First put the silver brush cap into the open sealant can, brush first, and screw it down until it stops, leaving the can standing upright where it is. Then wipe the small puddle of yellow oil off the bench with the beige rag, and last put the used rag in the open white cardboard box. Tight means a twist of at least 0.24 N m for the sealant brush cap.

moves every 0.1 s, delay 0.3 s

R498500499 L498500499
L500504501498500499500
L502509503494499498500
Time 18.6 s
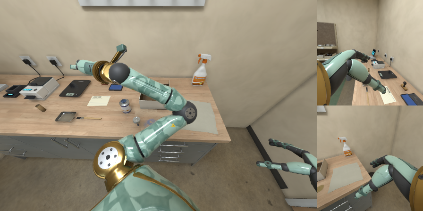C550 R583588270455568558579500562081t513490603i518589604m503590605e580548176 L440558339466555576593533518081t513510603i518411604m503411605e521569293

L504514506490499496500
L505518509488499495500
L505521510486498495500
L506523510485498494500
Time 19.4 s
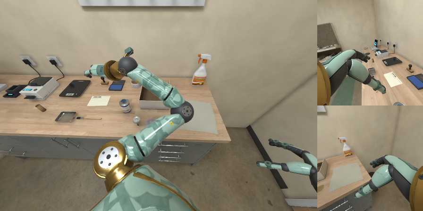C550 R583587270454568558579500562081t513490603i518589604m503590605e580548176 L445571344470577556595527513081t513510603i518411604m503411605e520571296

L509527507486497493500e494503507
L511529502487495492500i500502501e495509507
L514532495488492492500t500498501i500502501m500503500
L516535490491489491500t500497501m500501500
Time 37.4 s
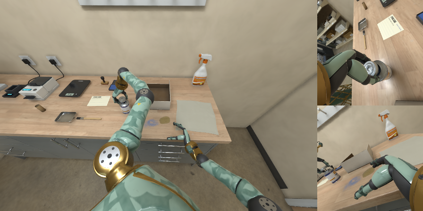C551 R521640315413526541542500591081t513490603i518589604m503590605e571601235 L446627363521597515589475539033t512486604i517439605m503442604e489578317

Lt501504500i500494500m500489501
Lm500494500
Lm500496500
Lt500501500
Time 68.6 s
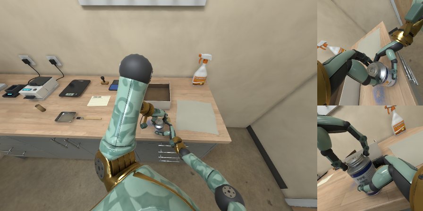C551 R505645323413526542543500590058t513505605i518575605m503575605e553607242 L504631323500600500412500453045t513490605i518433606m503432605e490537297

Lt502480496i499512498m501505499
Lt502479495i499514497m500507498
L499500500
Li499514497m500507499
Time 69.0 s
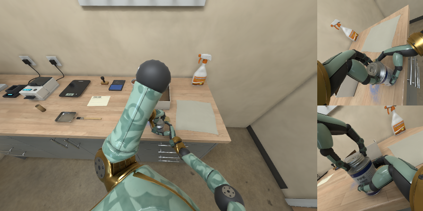C550 R504645323413526542543500590058t513505605i518575605m503575605e552607242 L503631324500600500432500426039t512486604i518435605m503435605e499538292

L501500499500503500500
L501500499500521500500t503479495
L500500500501540500500
L499500500501548499500
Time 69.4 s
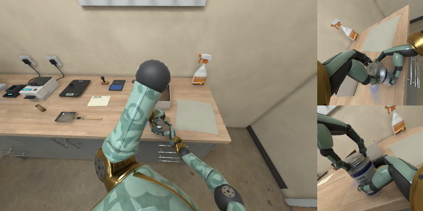C550 R504645323413526542543500590058t513505605i518575605m503575605e552607242 L504631324500600500432500427038t512486604i518436605m503436605e500538292

L499500500500549500500e490513518
L499500500500549500500t499478495
L500500499501549500500e504518516
L500500499501549500500
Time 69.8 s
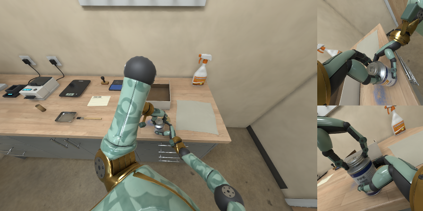C550 R505645324413526542543500590058t513505605i518575605m503575605e553607242 L504631324501600500403501475038t515486604i518436605m503437605e492539298

L499500499500550500500e509521513
L498500499500550500500t497478495
L499500499500546500500t497484497i499510498m500504499e500515510
L499499500501528500500t499495500i500504500m500502500
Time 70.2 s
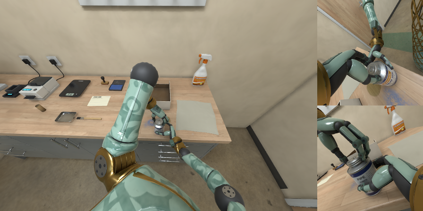C550 R505645323413526542543500590058t513505605i518575605m503575605e553607242 L504631324500600500412501547038t516486604i518436605m503437605e493545304

Lt501501500i500499500m500499500e493503505
Lt501502500i500498500m500498500
Lt500503500i500497500m500497500
Lt500504500i500497500m500497500
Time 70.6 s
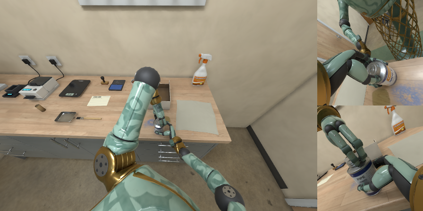C550 R504645323413526542543500590058t514505605i518575605m503575605e553607242 L503631324500600499447501585039t515487605i518435605m503436605e495550306

L500499498500496500500
L500499497500479500500
L500499497500462500500t500501500m500499500
L500499497500454500500t498500500e487487495
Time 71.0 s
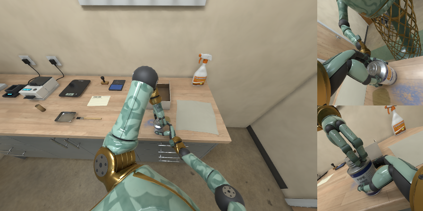C550 R504645323413526542543500590058t513504605i518575605m503575605e553607242 L503631324500600500447500585046t516490605i518431605m503433605e493549307

L500500498500452500500
L500500498501453500500t497499500e489487491
L500499498501453500500i499500500
L501499499500453500500e492488490
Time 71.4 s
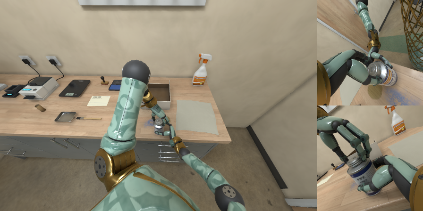C551 R504645323413526542543500590058t513505605i518575605m503575605e553607241 L504631324500600500409500542048t515491605i518431605m503432605e488544304

L502500498500453499500t499496500i500504500m501504500e504492490
L501500497499452500500t501500500i500510500m501505500e534498485
L500500498500455501500t501500500i500507500m500505500e557505480
L501500500501473500500i500505500m500505500e541508487
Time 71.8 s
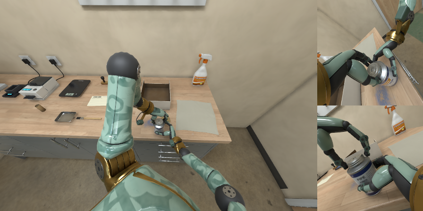C551 R505645323413526542543500590058t513505605i518575605m503575605e553607242 L504630324501600500404501470048t513491605i518431605m503432605e483537299

L501500500501491499500i500499500m500505500
Lt500495500i500503500m500501500
Lt500486499i499508499m500502499
Lt501479497i499513497m500504498
